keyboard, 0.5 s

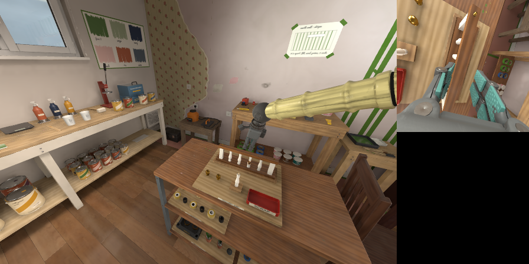R 289 415 630, 2 94 34, 47 -31 83, 46. Camera 1408, 0 47 88, 100 0 0

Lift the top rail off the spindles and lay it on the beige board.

> d3 f47 w14 k18 j1
